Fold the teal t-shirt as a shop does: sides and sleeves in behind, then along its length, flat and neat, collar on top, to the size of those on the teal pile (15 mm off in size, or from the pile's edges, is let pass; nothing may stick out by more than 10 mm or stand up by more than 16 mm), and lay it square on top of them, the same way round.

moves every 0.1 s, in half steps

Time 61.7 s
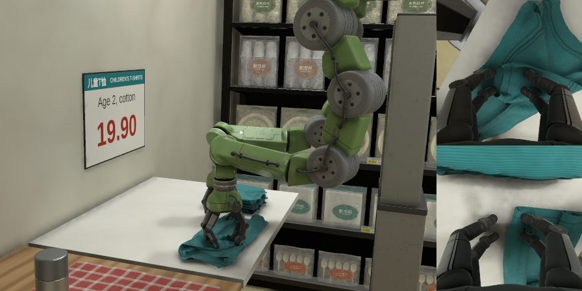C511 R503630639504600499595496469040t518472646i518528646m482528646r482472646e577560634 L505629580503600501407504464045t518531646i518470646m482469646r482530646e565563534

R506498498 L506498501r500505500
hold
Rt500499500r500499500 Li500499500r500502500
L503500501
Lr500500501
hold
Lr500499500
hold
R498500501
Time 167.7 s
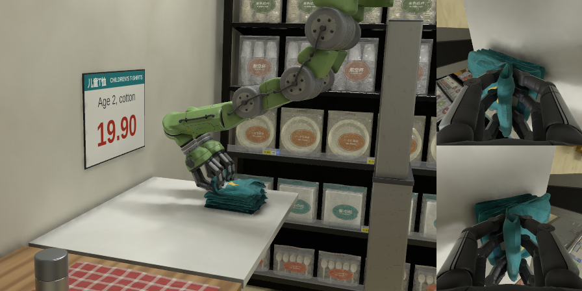C511 R507615695551581471578442474005t519489645i518510646m482510646r482490645e548538706 L498615669559581493423558526003t518509645i518490646m482488646r482508645e524538636

Rt500498501i500502500m500502500r500498501 L494492502t500503501i500498500m500500499r500504500
Rt500495501i500506500m500505500r500494501 Lt500505501i500495501m500497500r500507501
R501496502t500493501i500508501m500508501r500492501 L502496499t500508502i500491501m500494501r500510502
R500494500t500495501i500506501r500494501 L500494500t500506501i500493501
R500494500t500495500i500506500m500506500r500494500 L498494501t500506500i500494500m500494500r500507500
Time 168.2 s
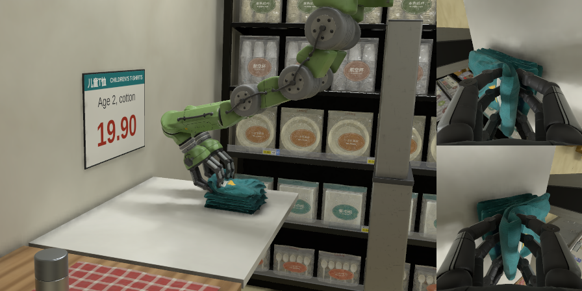C511 R506614695551581471578442474019t519482647i518517647m482517647r482483647e547537706 L497614670559581493423558526018t518517647i518483647m482484647r482517647e523537637

R500496500t500498500i500503500m500503500r500497500 L497496499t500502500i500498500m500498500r500502500
R498496501t500496500i500504500m500504500r500496500 L497494499t500504500i500496500m500495500r500503500
R498494501t500498500r500498500 Li500497500m500497500
R498494501t500496500i500504500m500505500r500496500 L498494501t500505500i500495500m500495500r500504500
R498494501t500498500i500502500m500502500r500498500 Lt500502500i500498500m500498500r500502500
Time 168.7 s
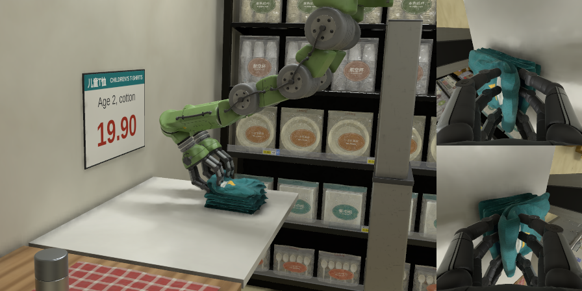C511 R505613696551581471577442474028t519478647i518522647m482522647r482478647e546536706 L496613670559581493423558526028t518522647i518478647m482478647r482522647e522536637

R498494501t500495500i500505500m500505500r500495500 L498494501t500505500i500495500m500495500r500505500
R498494501 L500496500r500504500
L500496500
R502498499
R502498499 L501498497
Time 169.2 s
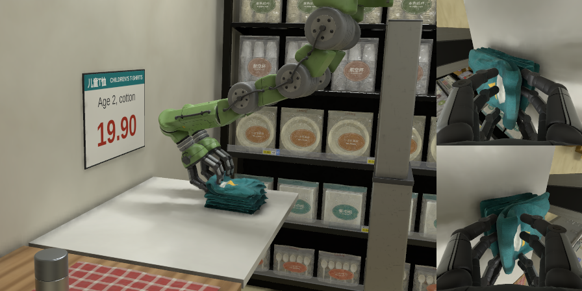C511 R504613696551581470577442474038t519473647i518527647m482527647r482473647e545535706 L495613670559581493423558526038t518527647i518473647m482473647r482527647e521535638

R498498501 L499498498501500502500
R497498502501500502500 L496498500
R494498502 L492498503502500503500
R492500503502500503500 L492498503
R490498504500500504500e488486503 L492498503499500503500
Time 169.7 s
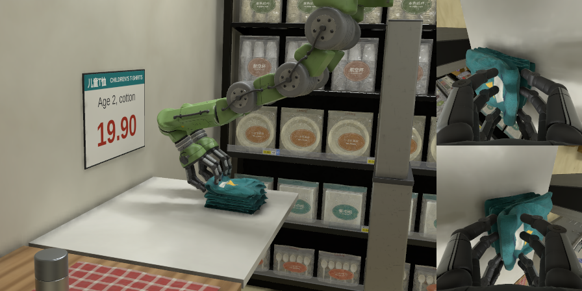C511 R501613697550582471578443474038t519473647i518527647m482527647r482473647e543535707 L493613671557582494422557526038t518527647i518473647m482473647r482527647e520535638

R492498503 L492498503499500503500
R492498503501500502500 L492498503502500503500
R493498504502500503500 L494498502502500503500
R495498503 L492498503
R494498502500500504500 L492498503500500504500
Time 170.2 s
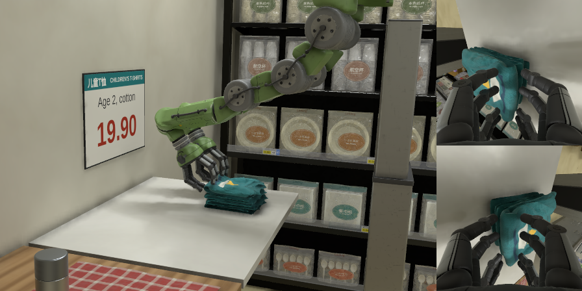C511 R498613698548583472579445474038t519473647i518527647m482527647r482473647e541533707 L490613672556583494421555526038t518527647i518473647m482473647r482527647e518533639

R492498503 L494498502
R495498503 L496498500
R497498502501500502500 L497498499501500502500
hold
hold
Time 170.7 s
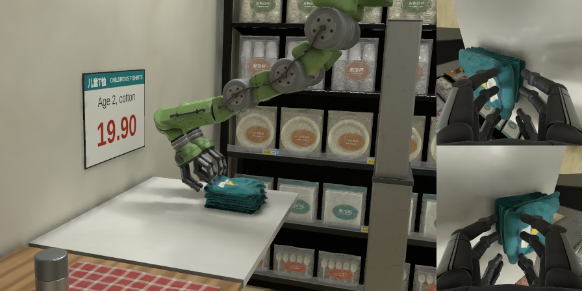C511 R497613698547584472580447473038t519473647i518527647m482527647r482473647e539532707 L488613673554584495420553527038t518527647i518473647m482473647r482527647e517533639

hold
hold
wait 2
R504496500 L504496500
hold
hold
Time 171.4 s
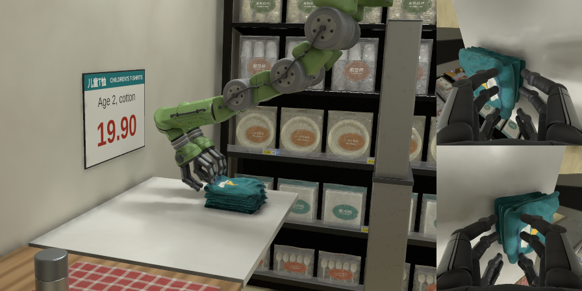C511 R497613698546584472580447473038t519473647i518527647m482527647r482473647e540532707 L488613673554584495420553527038t518527647i518473647m482473647r482527647e517533639

hold
R506496498501500502500 L503496498501500502500
R506494498502500506500 L503494498500500504500
R504492500504500510500 L505492497503500508500
R506490498505500511500 L506490498505500511500
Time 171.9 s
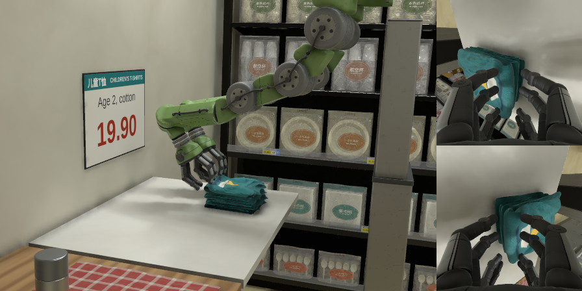C511 R497612698543586473582450473038t519473647i518527647m482527647r482473647e543534707 L488612673551586496418550527038t518527647i518473647m482473647r482527647e520535638

R505488497504500514500 L508490497504500514500
R506488498505500516500 L507488496505500516500
R506488498506500517500 L505486497506500517500
R506488498505500518500 L506486498506500520500
R506488498506500520500 L506488498506500520500
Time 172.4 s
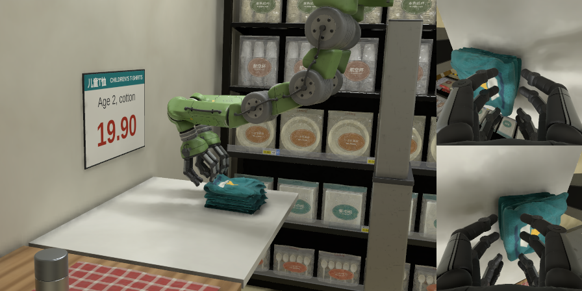C511 R497609698528593478589466470038t519473647i518527647m482527647r482473647e555540705 L489609672535594501411534530038t518527647i518473647m482473647r482527647e531542632

R506488498506500520500 L506490498507500519500
R508490497507500519500 L506490498507500519500
R508492497506500517500 L508492497506500517500
R510494496505500516500 L510494496505500516500
R513496494504500514500 L514496496504500514500
